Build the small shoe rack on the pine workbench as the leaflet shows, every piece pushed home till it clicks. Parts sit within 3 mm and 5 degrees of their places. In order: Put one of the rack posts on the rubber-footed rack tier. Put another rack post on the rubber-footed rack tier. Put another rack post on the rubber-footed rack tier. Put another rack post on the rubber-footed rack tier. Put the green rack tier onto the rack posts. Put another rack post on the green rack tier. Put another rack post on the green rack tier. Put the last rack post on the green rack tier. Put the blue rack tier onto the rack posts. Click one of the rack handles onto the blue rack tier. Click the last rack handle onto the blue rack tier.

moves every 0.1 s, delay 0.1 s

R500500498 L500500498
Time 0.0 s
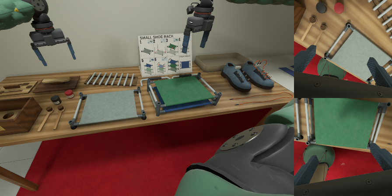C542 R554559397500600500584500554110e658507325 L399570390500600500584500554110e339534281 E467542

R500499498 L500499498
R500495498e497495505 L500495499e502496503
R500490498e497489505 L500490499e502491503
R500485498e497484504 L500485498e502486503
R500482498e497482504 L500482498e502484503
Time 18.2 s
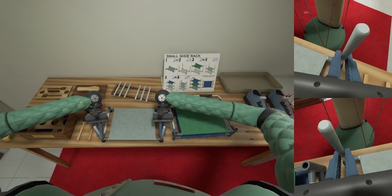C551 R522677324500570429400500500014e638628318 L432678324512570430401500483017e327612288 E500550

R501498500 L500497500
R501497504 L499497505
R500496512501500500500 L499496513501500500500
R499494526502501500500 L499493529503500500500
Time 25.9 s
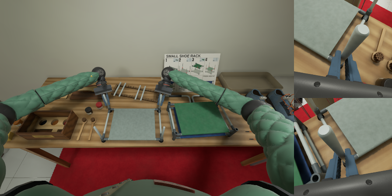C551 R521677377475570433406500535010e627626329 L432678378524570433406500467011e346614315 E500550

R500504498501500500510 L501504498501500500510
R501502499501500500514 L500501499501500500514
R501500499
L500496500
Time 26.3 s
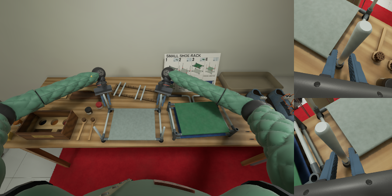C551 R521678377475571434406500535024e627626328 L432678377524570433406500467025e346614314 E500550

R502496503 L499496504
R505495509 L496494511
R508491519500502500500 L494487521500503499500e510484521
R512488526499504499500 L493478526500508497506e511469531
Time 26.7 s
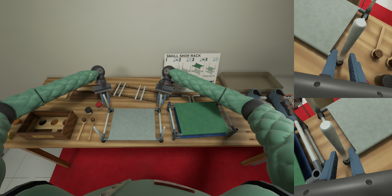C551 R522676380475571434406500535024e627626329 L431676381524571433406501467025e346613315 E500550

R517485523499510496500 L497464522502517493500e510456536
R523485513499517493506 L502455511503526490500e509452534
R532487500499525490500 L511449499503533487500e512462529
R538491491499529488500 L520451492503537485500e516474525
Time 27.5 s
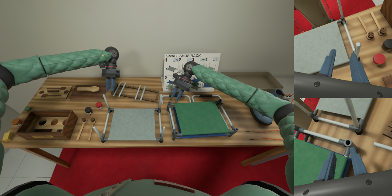C551 R547668383458578453449522583030e650616314 L444648383489573433419532548031e355582338 E500550

R548504486497533486500 L554513480503540484500e544476534
R547504486497533487500 L554514481504539484500e543499527
R546504486498532487500 L554515481504538484500e541510522
R546503486498532487500 L554514482503538484500
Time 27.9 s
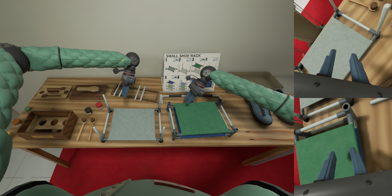C551 R567670377455585471497531595030e667608297 L466652376472580447466543584031e370571351 E500550

R547503485498533486500 L556515482503540483500
R548503486498532486500 L556515483503539483500
R548504485498532486500e521473470 L557515482504539483500
R548504485498532486500 L556515482504538484500
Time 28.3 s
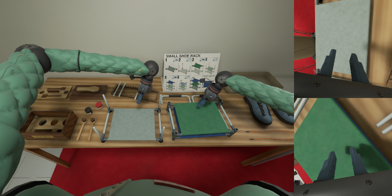C551 R587671372464592488546529584030e679597281 L489658369468589469527540588031e386576358 E500550

R549503485498532486500 L557515482503538484500
R548503485498532487500 L557515482503538484500e538510510
R549503484498533487500 L558517481503539483500e537511508
R550503483498533486500 L558519481504539483500e536513506
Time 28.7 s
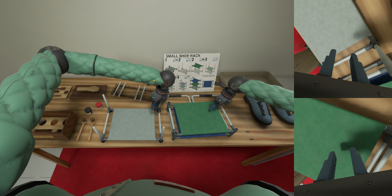C551 R607672366479598499583519552030e686586268 L514664362478597488577525559031e401580363 E500550

R546502485498530487500 L553519482503536484500
R540502486498526488500 L547518485503532486500
R530501489498520491500 L535514488502524489500
R518501493499512495500 L521509492501514493500
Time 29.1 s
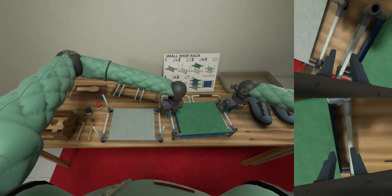C551 R625673360497600501599503513030e690577259 L535672355495600499599505515031e415586365 E500550

R508500497500506497500 L508504497501506497500
L502502499
L499500499500500499500
L499500499
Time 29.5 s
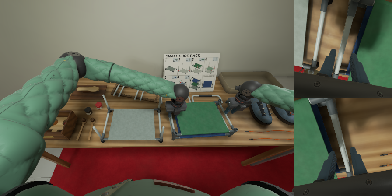C551 R629673359500600501600500505030e690576257 L539673354499600500600501506031e418588365 E500550

L499500499500500500500
hold
hold
R498499499 L498500500
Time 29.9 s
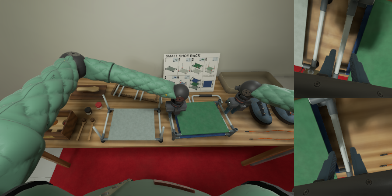C551 R629673359500600500600500506030e690576257 L539673354499600500600501506031e418588365 E500550

R497499499 L497500499
hold
hold
hold
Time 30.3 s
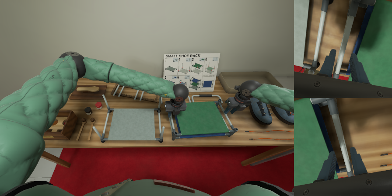C551 R628673359500600500600500506030e690576257 L538673354500600500600500506031e417588365 E500550

R499505499 L499506499
R499511499 L499512500
R499519499 L499519499
R499523499500499500500 L499522499
R499522499 L499522499
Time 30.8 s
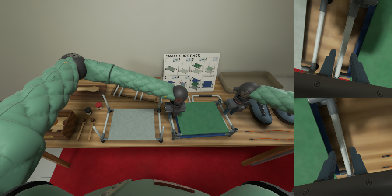C551 R628677359500600500600500506030e690578258 L538677354499600500600501506031e418590364 E500550

R499516499500500500470 L499516500500500499470
R499507499 L499508499
R499503499500500500500
R499500499
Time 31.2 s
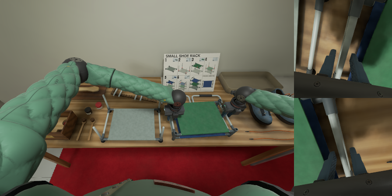C551 R628684359500600500600500506020e689581259 L538684354500600500600500506029e418594363 E500550

hold
hold
hold
R501496499 L498497499
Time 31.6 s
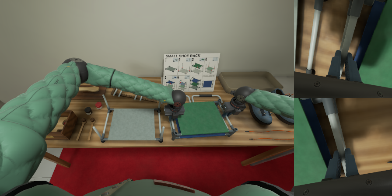C551 R628684359500600500600500506011e689581260 L539684354500600500600500506011e418594363 E500550

R501490499 L498491499
R501478499 L497479499
R499466499 L495466499
R498453499 L493454499
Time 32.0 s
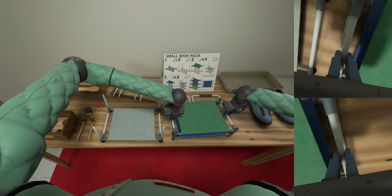C551 R628680359500600500600500506011e689579258 L538680353500600500600500506011e417592364 E500550

R496444499 L492445499
R495439499 L491440499
R491442499 L488443498
R483449498 L479450499
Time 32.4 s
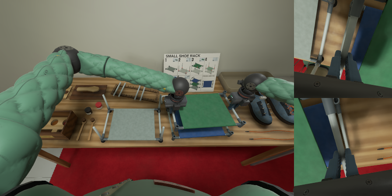C551 R626659359499600500600501506011e691572256 L536660354500600500600500506011e413580366 E500550

R471462497 L468462499
R457479496500501500500e494512523 L454479498499501500500
R446489496e491520531 L442489498500501500500
R440496496500501500500e488526537 L436497498500501500500
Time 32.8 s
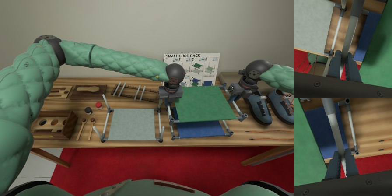C551 R614643358499600500600501505011e690572259 L525643354500600500600500505011e400570365 E500550

R439499495500501500500 L435499498
R438499494500501500500 L435500498499501501500
R439500493 L435500498499501501500e440490469
R438500494501501500500 L434501497500501501500e441490465
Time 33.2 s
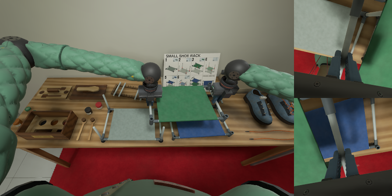C551 R590642356500600499600500503011e685583274 L500642353501600501600499503011e376568355 E500550

R437500494 L433501497500501501500e442490461
R438499494500501500500 L434501498
R438499494 L434500498499501501500
R438500495500501500500 L435501498
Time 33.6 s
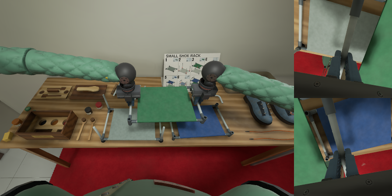C551 R564642354500600500600500502011e674597293 L474642353501600501600499501011e351564339 E500550

R438500495e455526549 L435501498500501501500
R440501495 L437502498
R444502494500501500500 L440503498e462492450
R451506495e461507539 L448507497
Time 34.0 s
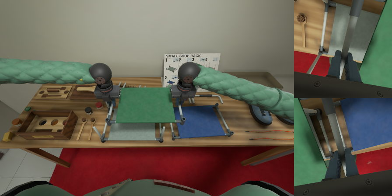C551 R540642352500600500600500500011e657608312 L450643353501600500600499500011e331562317 E500550

R463508496e472496531 L460509498500500502500
R476508498e481497520 L473508499
R488507498 L484507499
R497504499
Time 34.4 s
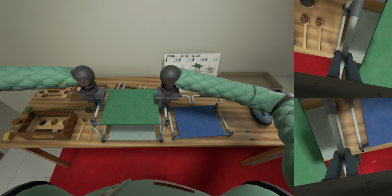C551 R523645351500600499600500499011e644611325 L433646352501600500600499499011e321561302 E500550

L497502499
R502500499 L499501499500500501500
hold
hold
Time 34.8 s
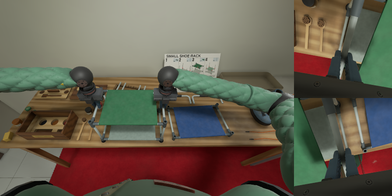C551 R521646351500600499600500499011e643612326 L431647352501600500600499499011e320561301 E500550

R503502499501500500500 L499502499
R503504499 L500504499
R504506499 L500506499
R504506499 L500506499
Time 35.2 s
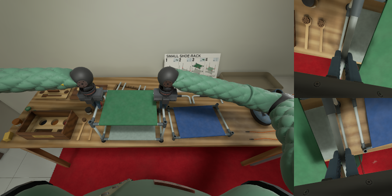C551 R521647351500600500600500499011e643612325 L431647352501600501600499499011e320561301 E500550

R503506499 L500507499
R503506499 L499507499
R502506499 L499506499
R502506499 L499506499
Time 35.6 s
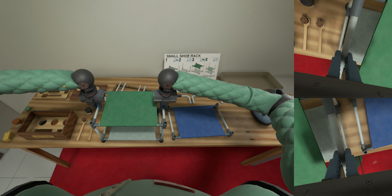C551 R522649351500600500600500499011e643613324 L432650352501600501600499499011e321562301 E500550

R502506499 L499506499
R502506499 L499506499
R503506499 L499506499
R503506499 L499506499
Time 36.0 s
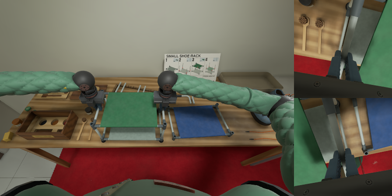C551 R522652351500600500600500499011e643614324 L432652352501600500600499499011e321563302 E500550

R502507499 L499506499
R502507500 L499507499
R503507499 L499507499
R503506499 L499507499
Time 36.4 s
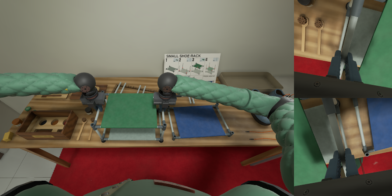C551 R522654351499600500600501499011e643615323 L432654352500600501600500499011e321564302 E500550

R503506499
hold
hold
R502502499500500500515 L500503499500500501515
R501500499500500500521 L500501499500500501521
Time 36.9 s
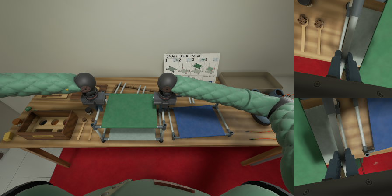C551 R522654352499600500600501500011e643615323 L432655353501600501600499499011e321565303 E500550

R501499499 L501500499
hold
hold
R501499499 L501498498
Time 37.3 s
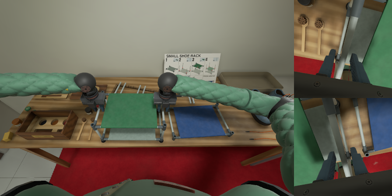C551 R522654351499600500600501500032e644615323 L432654352500600500600500499032e322565302 E500550

R501493499 L501492499
R500484500 L501484501
R497474506498500500500 L502473507498500500500
R493469514496501500496 L504469516495501500496
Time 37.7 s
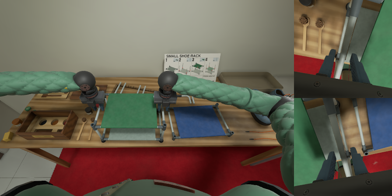C551 R522651351499600500600501500032e643614324 L432651352500600500600500499032e321563302 E500550

R486476528492502501500e482478528 L508475533492502501500e518486531
R481485542489503501500e476473534 L512486547489503502500e529489545
R477493550487504502500e468483533 L513494555486504502500e537494552
R475498552485504502500e461496529 L514499557485504502500
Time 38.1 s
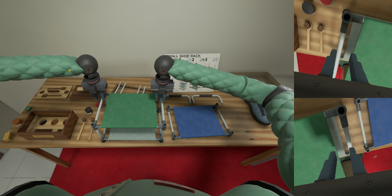C551 R516641363499599490600501497028e637606335 L434641365499600490600501497028e327558313 E500550

R474505550485504502500e461493528 L513507555486504502500
R476513547486504502500e461488528 L513516551486504502500
R479525541487504502500e462499521 L511530544486504502500
R481537537486504502500e459513515 L510540541486504502500
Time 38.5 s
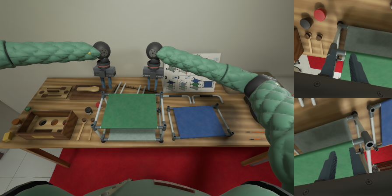C551 R506642383495595469600502491028e621602345 L440644387495595469600502490028e344559331 E500550

R483546533486504502500 L509548539486504502500
R485549530486504502500 L508549537487504502500
R485551528486504502500 L508548536487504502500
R485551527487504501500 L508547536487504502500
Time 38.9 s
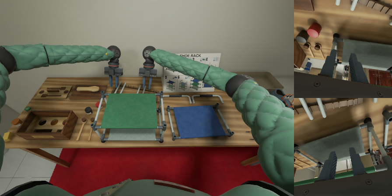C551 R498659398490586449599502485028e605609350 L443661404491586450599502484028e365570347 E500550

R486550526487504501500 L508547536487504502500
R487545524488504501500 L507543532488504502500
R491534518492503501500 L505532522492503502500
R494522510496502501500 L504520513495503502500
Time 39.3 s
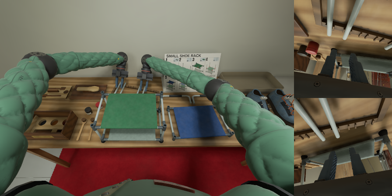C551 R492678410485574434598501478028e583616352 L447679419486574434598499479028e392586357 E500550

R498511503499501500500 L501509505
R500504499500500500500
hold
R501501499
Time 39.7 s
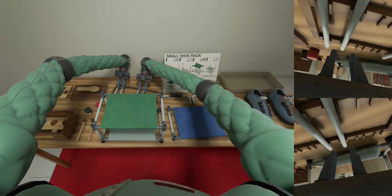C551 R490684413483570431597500477028e575618352 L447685423484570431597500477028e403591359 E500550

hold
hold
R502500499
R502500499 L501500499
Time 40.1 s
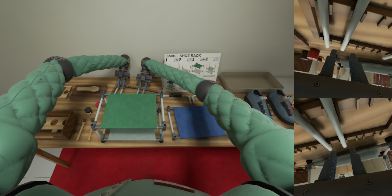C551 R490684413483571431597500477028e575618352 L447685423483571431597500477028e403591359 E500550

hold
hold
hold
R501506499 L500505499
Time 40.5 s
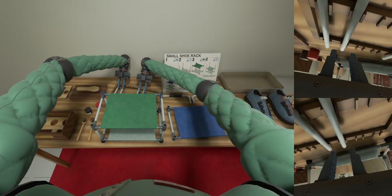C551 R490684413483571431597500477028e575618352 L448685423483571431597500477028e403591359 E500550

R501512499e485499502 L501511499
R501519499 L501518498
R501521500 L501522498
R501521499 L501520498
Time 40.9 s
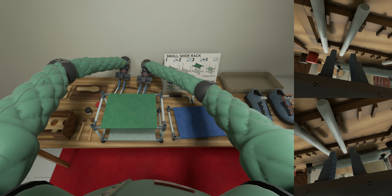C551 R491690413483571431597500477028e573619352 L448690424483571431597500477028e405593359 E500550

R501515499500500500472 L500515498500500500472
R501508498 L500507499
hold
hold
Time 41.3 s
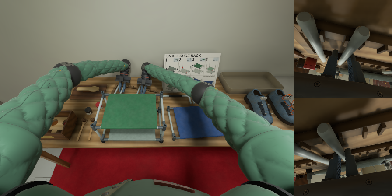C551 R491695413483570431597500477011e570621351 L448695423484570431597500477012e409597359 E500550

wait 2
R501500499 L500499498
R501496499501499500500 L500495498
R501489498501498501500 L500489497500498501500
R502475495501495505500 L499476493500494506500
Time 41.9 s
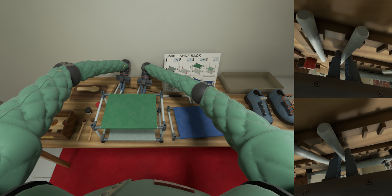C551 R491695413484570431597500477010e570621351 L448695423483571431597500477011e408597359 E500550

R503462492502490511500e515489504 L498464487500488512500e485479502
R504449487504482518500e523486504 L497451480501480520500e476470502
R506444483505476524500e527477508 L496447473501474526500e474459503
R507440481505471528500e531466511 L495443469500470530500e475454500
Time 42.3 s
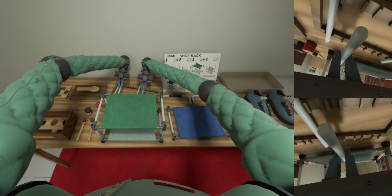C551 R491681410484571431599515492010e580617352 L447682419484569429598516493011e398587359 E500550

R508439481505470529500e528463511 L496442468500468532500
R507440480505470529500e524464509 L496443468500468532500
R508440478505470530500e525462507 L496443466500467533500
R510446471505470530500e526470503 L496446463500467533500
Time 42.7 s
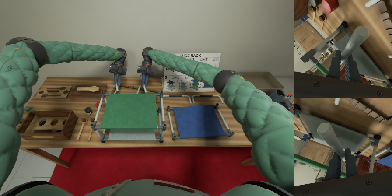C551 R494656403484570431580550533010e595603355 L445658406486563424576556533011e383567357 E500550

R513456463505470530500e529486495 L495452459500466533500
R516471453505470529500e531504487 L495464453500467532500
R518479446505470529500e533512482 L493473446500467533500
R520486443505470529500e533510481 L492482442500469532500e465479475
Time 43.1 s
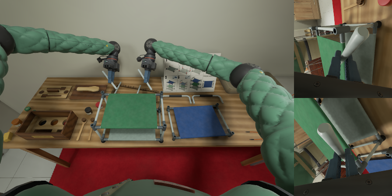C551 R499637388485570430532570563010e610596353 L443639390495560420522579558011e368550349 E500550

R520488443505471528500e534499483 L492486442500469531500e465481473
R520489441505470529500e534501481 L491487439500468532500e466477471
R520489439505470529500e531510477 L491487438501467533500e469471468
R521490439505470529500e529517475 L491487438501468533500e471471468
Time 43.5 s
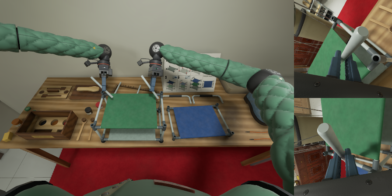C551 R507632365486570430474566571010e626597344 L439632366503560420460574554011e352540337 E500550

R522489438505469530500e528516473 L491487437501467533500e473470465
R521490440505470529500e526516474 L491489439500468532500e476472467
R520492441505470529500e524516473 L491491441500468532500e478475466
R517498449505472527500e519516475 L492497449500470531500e476494468
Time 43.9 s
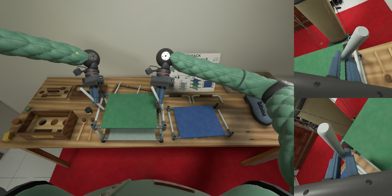C551 R515627340487571430424538553010e639603333 L435627341511565425413543525011e339527322 E500550

R515503458504474525500 L493502457500472529500e472514469
R509506473503481519500 L495507472500480521500e477524478
R505507485502487512500 L497507485500487513500e487522488
R503505493501493506500 L500505494500493507500e496513497
